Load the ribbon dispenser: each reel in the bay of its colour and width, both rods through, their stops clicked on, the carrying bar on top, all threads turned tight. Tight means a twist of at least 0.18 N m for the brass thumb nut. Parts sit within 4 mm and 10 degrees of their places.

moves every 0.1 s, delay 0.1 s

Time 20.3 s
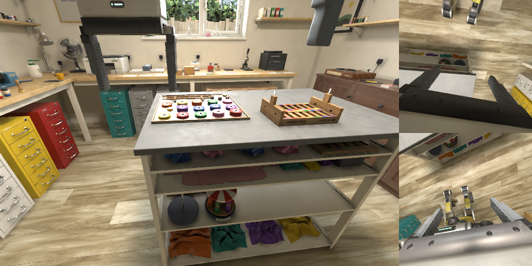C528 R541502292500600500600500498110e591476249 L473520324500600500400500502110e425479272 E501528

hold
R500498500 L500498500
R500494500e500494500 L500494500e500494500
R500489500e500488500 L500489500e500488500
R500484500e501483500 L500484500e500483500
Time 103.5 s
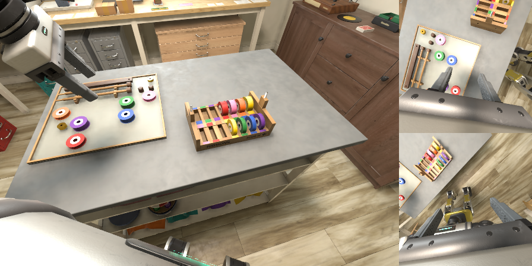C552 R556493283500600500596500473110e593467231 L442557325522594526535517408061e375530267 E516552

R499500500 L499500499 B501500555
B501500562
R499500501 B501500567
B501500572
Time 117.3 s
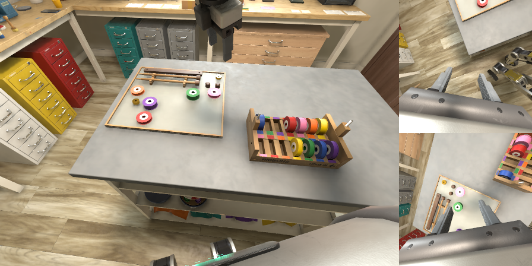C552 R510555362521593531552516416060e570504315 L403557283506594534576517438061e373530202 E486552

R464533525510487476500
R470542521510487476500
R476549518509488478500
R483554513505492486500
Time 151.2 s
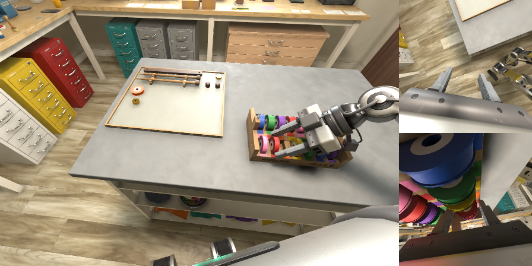C552 R551595315434574507489500401059e627532255 L402557283507594534576517438061e373531202 E486552

R484453509506494497500
R476456515513486493500
R468464520520478490500
R461473524523475488500
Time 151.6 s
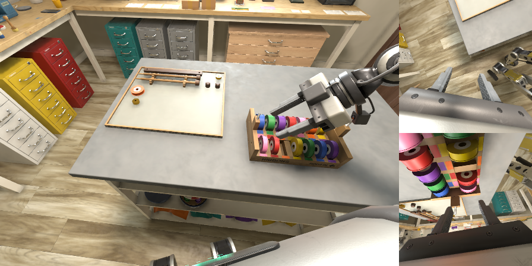C552 R545578320437578508501511401059e626531261 L402557283506594534576517438061e373531202 E486552

R456481527524475488500e477483558
R452488530523476489500e470479559
R450494531522477489500
R449499531520478490500
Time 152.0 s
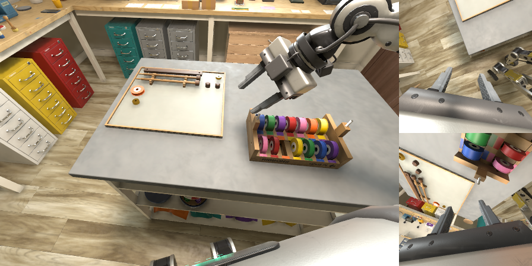C552 R523569333449585516546542422059e612522292 L403557283506594534576517438061e373531202 E486552

R449503531520479491500
R449507531520480491500
R449510531519481491500
R450513531519481491500e448495529
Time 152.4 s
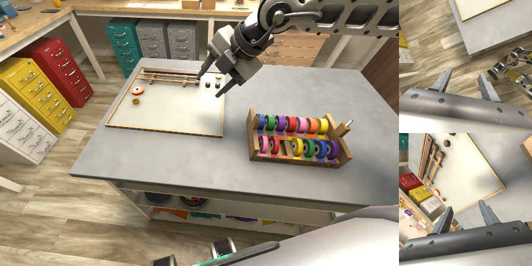C552 R500570347455585527573552456059e590518311 L403557283506594534576517438061e373531202 E486552

R450514531519480491500
R451515531519480490500
R451518531519480490500
R451519531520479490500
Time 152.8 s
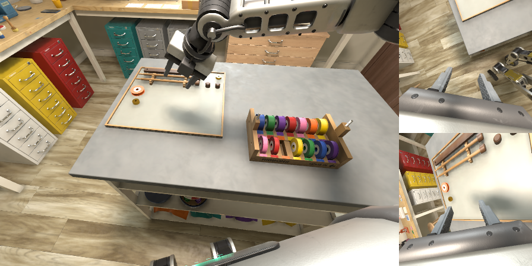C552 R477576360458582538588547497059e565519320 L403557283506594534576517438061e373531202 E486552

R452520531521479490500
R453522530522478490500
R455523529523476489500
R460521526524475488500
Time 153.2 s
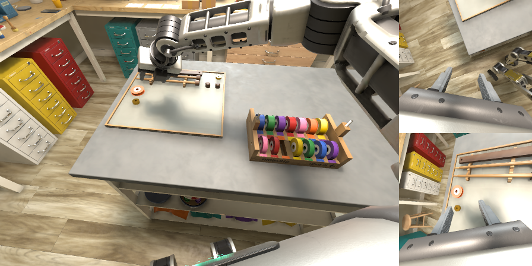C552 R455585373455575549588527540059e542526321 L403557283506594534576517438061e373531202 E486552

R466519522523477489500
R475518517515485493500
R484517512506494497500
R493511507502498499500
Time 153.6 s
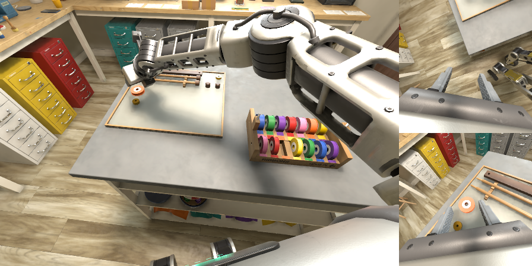C552 R441592381450567555574501567059e527535317 L403557283506594534576517438061e373531202 E486552

hold
R501501501
hold
hold
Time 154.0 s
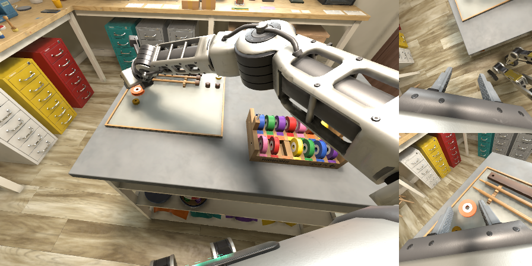C552 R440594382450567555574500568059e526536316 L402557283506594534576517438061e373531202 E486552

hold
R498508503
R495516506
R495518506
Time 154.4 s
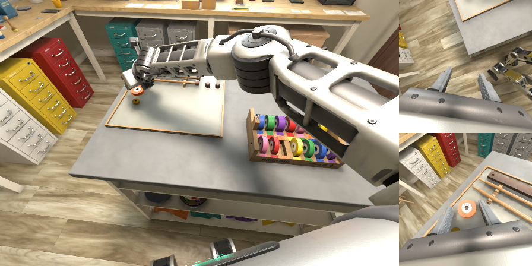C552 R438598383450567555574500568059e523539314 L402557283506594534576517438061e373531202 E486552

R497516504
R498514502
R500513501
R500507500
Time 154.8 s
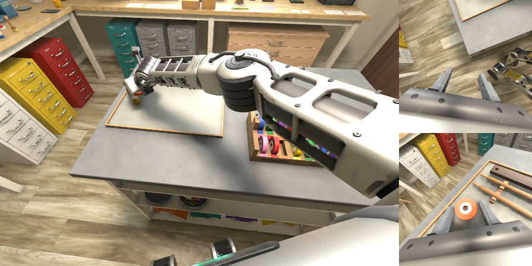C552 R438604385450567555574500568059e519544312 L402557283506594534576517438061e373531202 E486552

R500502500
hold
hold
R500500500500500500488
hold
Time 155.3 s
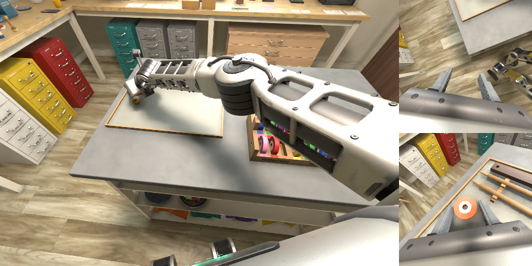C552 R438605385450567555574500568054e518546311 L403557283507594534576517438061e373531202 E486552

hold
hold
R509489496498502501494
R520479490495505503500
R532475483488512506500
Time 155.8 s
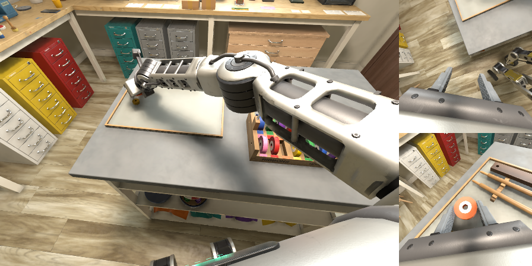C552 R440602383450567555575502566051e526539316 L403557283507594534576517438061e373531202 E486552

R538476478482519509500
R543475475479522510500
R547474473479521510500
R550475471481519510500
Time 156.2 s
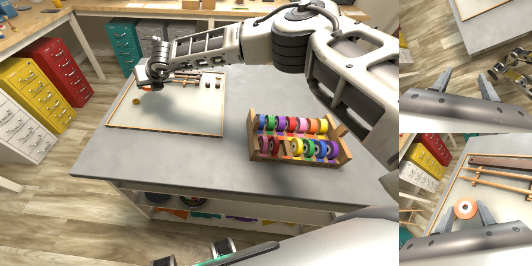C552 R455592375455574550587524543051e543529321 L403557283507594534576517438061e373531202 E486552

R550476471482518509500e555480496
R550477471482518508500e554483491
R551479470483517508500e555486486
R552481470484517508500
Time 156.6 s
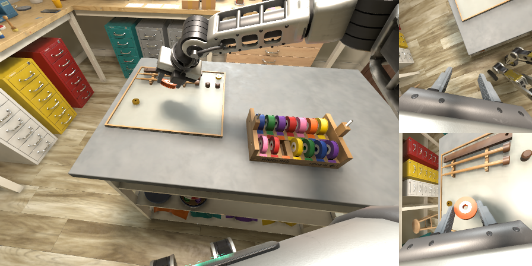C552 R477581363457580542590544508051e568520320 L403557283507594534576517438061e373531202 E486552

R552482470483517508500
R552483469483516508500
R552484469484516508500
R552486469483517508500
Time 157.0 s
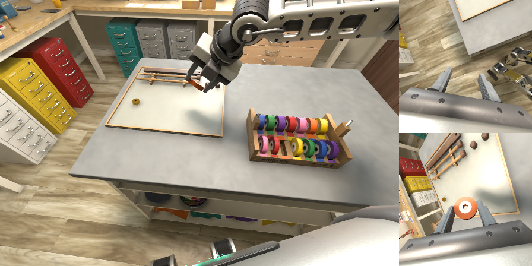C552 R503572348456584531580553471051e598518305 L403557283507594534576517438061e373531202 E486552

R553489469483517508500
R553492469483517508500
R553495468482518508500
R553499468480519509500
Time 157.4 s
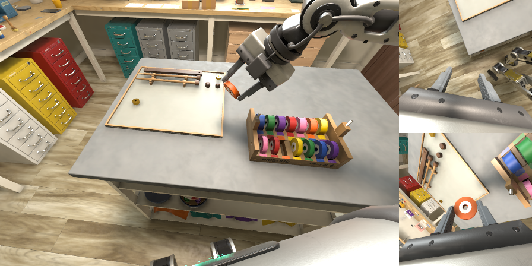C552 R526568335452585522561550439051e617524284 L402557283507594534576517438061e373531202 E486552

R552504468479521510500
R550513470478523511500
R547522472477524512500e512522439
R538534476476524512500
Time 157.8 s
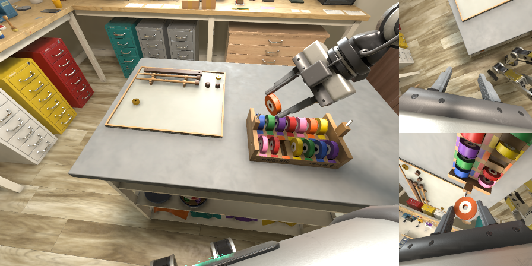C552 R546570323446583514533536413051e626531264 L402557283507594534576517438061e373531202 E486552

R528543482477524512500
R517542490481519509500
R508533495487513506500
R502519498493507503500
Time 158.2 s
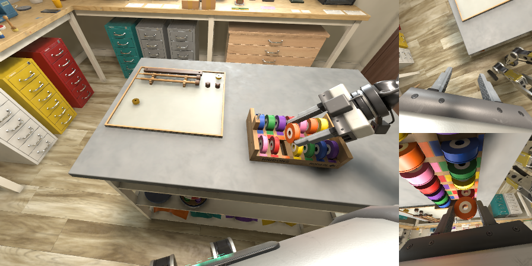C552 R559589315434575507494504400051e627535247 L402557283507594534576517438061e373531202 E486552

R500507499
R500501500
hold
hold
hold
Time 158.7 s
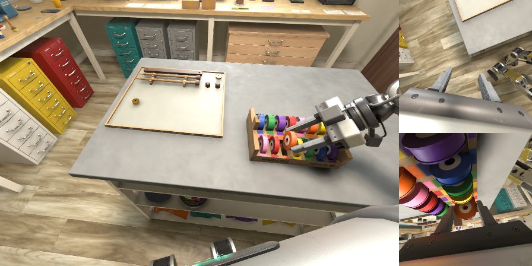C552 R560592314434574507490500400051e627535248 L403557283507594534576517438061e373531202 E486552

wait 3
R499501500
R499503501
R499508500
R500512500500501500500e499503503
R500514500
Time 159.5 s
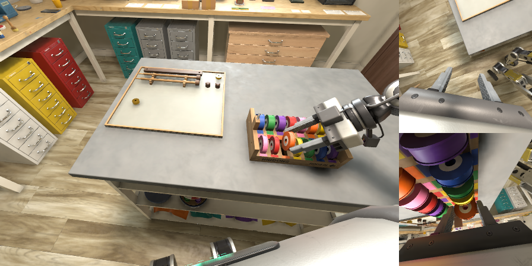C552 R559594314434574507490500400051e627535249 L403557283507594534576517438061e373531202 E486552

R500513500
R500508500
R500502501500500499510
R500500500500500499509
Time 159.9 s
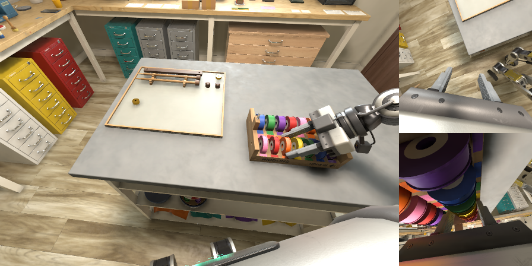C552 R559599315434574507490500401051e627535250 L403557283507594534576517438061e373531202 E486552

hold
hold
hold
hold
hold
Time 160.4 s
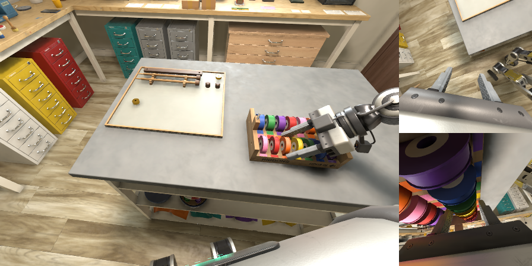C552 R559599314434575507490500401060e627535250 L403557283507594534576517438061e373531202 E486552

R499488502496506502500
R497475504491514503500
R492466509486522504500
R487463516482528505494
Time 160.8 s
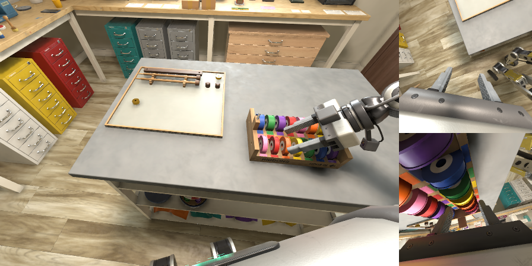C552 R558589317433573511470487405060e627535248 L402557283507594534576517438061e373531202 E486552

R481466523481530505500
R476472529481530505500
R471479535480530506500
R467485539481531506500
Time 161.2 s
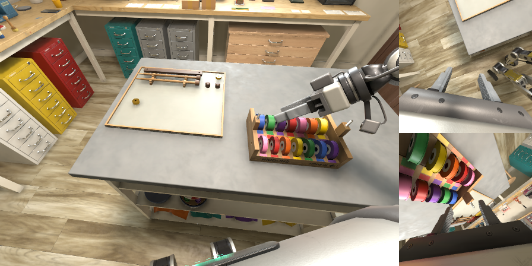C552 R547576329434573520435459436054e626531261 L402557283506594534576517438061e373531202 E486552

R464492542481531506494
R463497544481530506500e479489555
R462501545481530505494e473487555
R462504545482529505500e468488553
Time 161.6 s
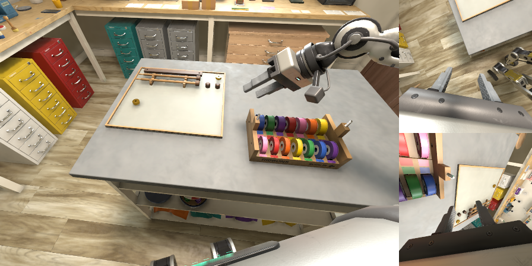C552 R530575348439575527421441485042e617527285 L403557283506594534576517438061e373531202 E486552

R463507545483529505494e462490550
R463510545483529505500e458491546
R464513544482529505494e452492543
R465516543481530505500
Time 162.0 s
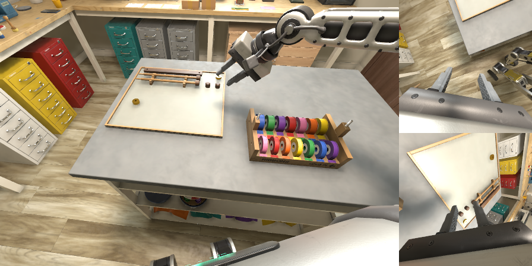C552 R513579368446578531430438535030e598523306 L403557283506594534576517438061e373531202 E486552

R466516542481531505494
R468517539481531505500
R472518535481531505494
R476518530481531505500
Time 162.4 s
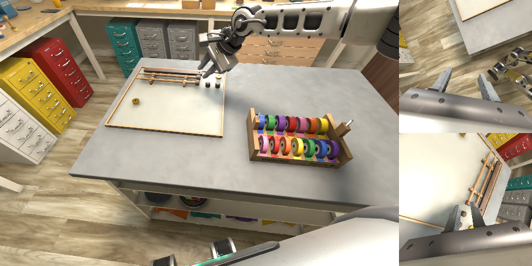C552 R498586384454584530461451578018e574525318 L403557283506594534576517438061e373531202 E486552

R482516524481531505500
R487514518482530505500
R493511511485525504500
R497507505489518503500
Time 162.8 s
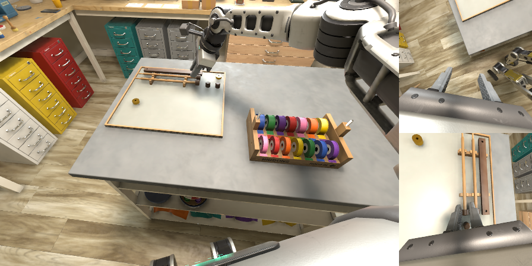C552 R492592392460588525503474597018e556530321 L403557283506594534576517438061e373531202 E486552

R500503502494510502500
hold
hold
hold
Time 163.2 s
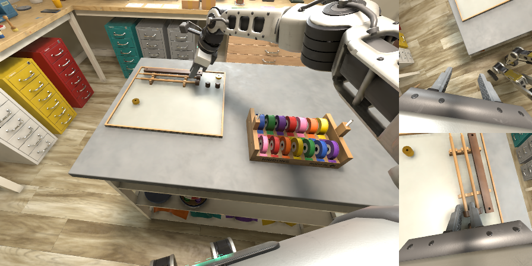C552 R491592393460589524512479597018e554530322 L403557283507594534576517438061e373531202 E486552

hold
R499509501
R498517501
R497520501
R496517503
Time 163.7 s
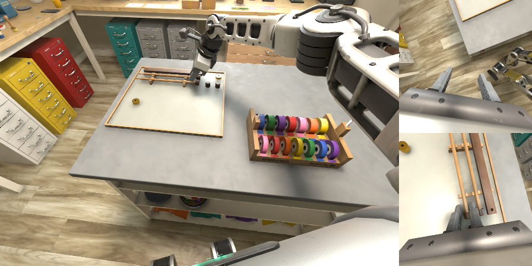C552 R491598393460589524512479597018e551534321 L403557283507594534576517438061e373531202 E486552

R495514503
R495511503
R498506502
hold
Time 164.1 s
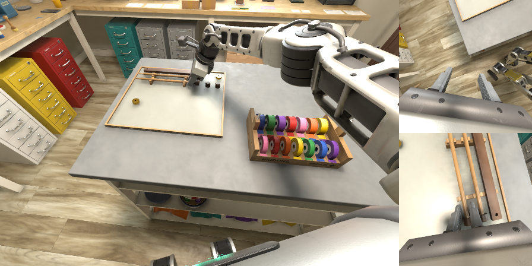C552 R489603394460589523511479597018e546538321 L403557283507594534576517438061e373531202 E486552

R500500500
R500500500500500500482
hold
hold
hold
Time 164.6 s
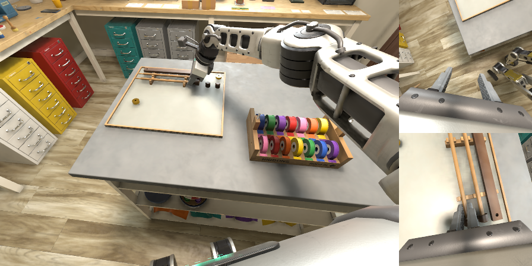C552 R489603394460589524511479597008e546538321 L403557283507594534576517438061e373531202 E486552

hold
hold
R501485499
R504469498
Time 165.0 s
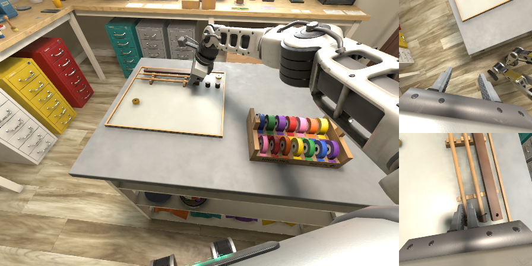C552 R489603394460589523511480597008e548536321 L403557283507594534576517438061e373531202 E486552

R517459492
R531457485501500500500
R543462480
R549470475500499500500
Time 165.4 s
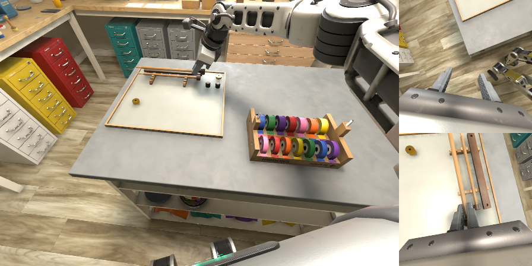C552 R499585390460588525512478597008e568523320 L403557283507594534576517438061e373531202 E486552

R552476474
R554480473
R555483472e552491470
R555485472500500500500e549495466
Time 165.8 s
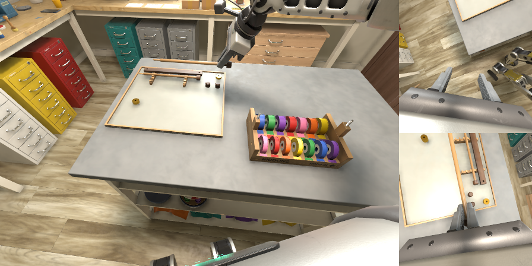C552 R522574378460588525511478597008e593517308 L402557283507594534576517438061e373531202 E486552

R556487472e546502463
R556489472e542506460
R556490472
R556491472500499499500
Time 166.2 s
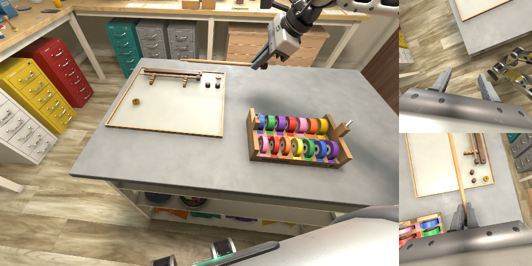C552 R546569366460588526511477597008e612519291 L402557283507594534576517438061e373531202 E486552

R557493472
R557494471
R557495471500500500500
R557496471
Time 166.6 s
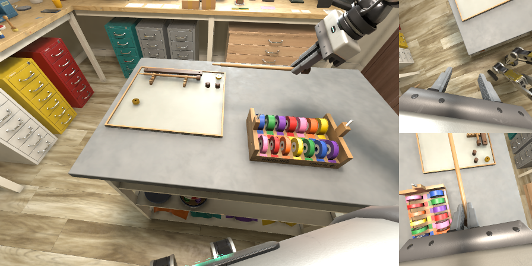C552 R571565353460588526511476597008e623528272 L402557283507594534576517438061e373531202 E486552

R557498471
R558499471
R558501471e503522470
R557502471e501520472
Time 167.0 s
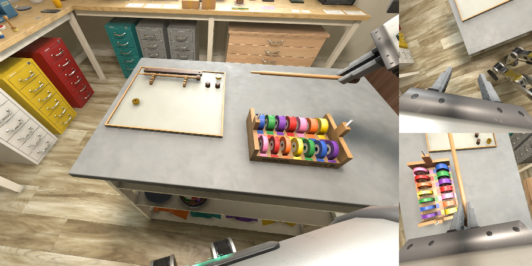C552 R596564341460588526511476597008e627537256 L402557283507594534576517438061e373531202 E486552

R557504471501499500500
R557506470
R556508470500500499500
R556511470e498508487
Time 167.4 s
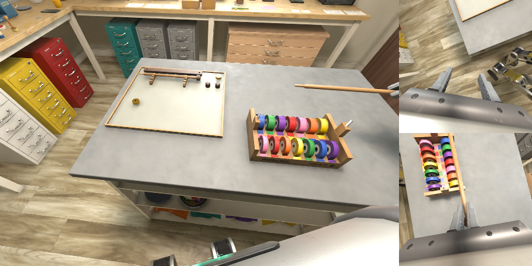C552 R621566328460588527510475596008e627542246 L403557283507594534576517438061e373531202 E486552

R555515469e499504489
R553520469500500500500e501495490
R551525470e500495493
R546532472501500499500e500499497
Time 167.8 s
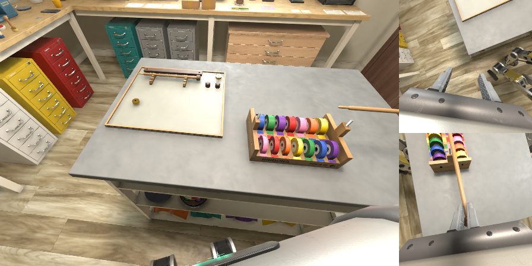C552 R644574315460587527510475596008e626542242 L403557283507594534576517438061e373531202 E486552

R535543476e499505498
R522550481e498509498
R508544489e498511497
R499532496
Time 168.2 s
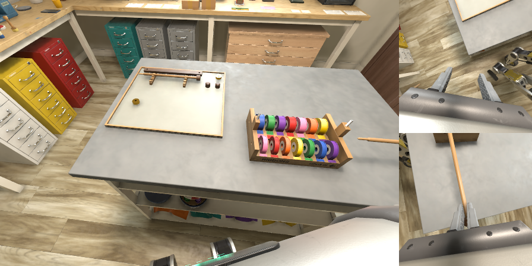C552 R657590306460587527510474596008e626545242 L402557283507594534576517438061e373531202 E486552

R497517499
R498505500
hold
hold
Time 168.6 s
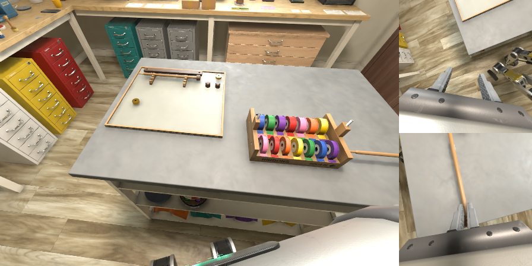C552 R656599305461588528510474596008e625547241 L402557283507594534576517438061e373531202 E486552

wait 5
R499500500
R497500500
R494500500
R491500501
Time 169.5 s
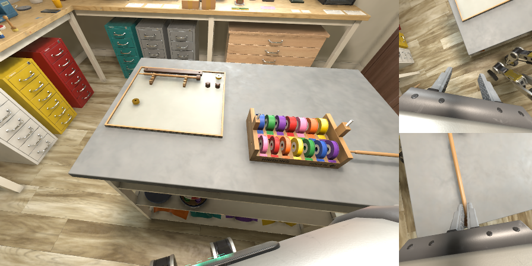C552 R655599305461588527510474596008e625547239 L403557283507594534576517438061e373531202 E486552

R490500501
R491500501
R495500500
R498500500
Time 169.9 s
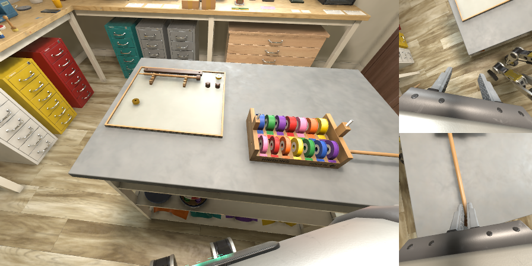C552 R651599305461588527510474596008e625548237 L403557283507594534576517438061e373531202 E486552

hold
hold
R489500501
R478500502e496507488
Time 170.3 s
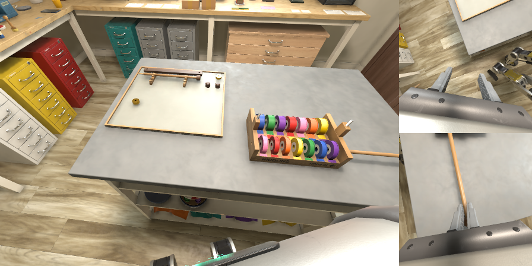C552 R649599306461588527510474596008e624548235 L402557283506594534576517438061e373531202 E486552

R470499503e494509484
R467500504e495506485
R466500504e495505486
R465500503e495505488
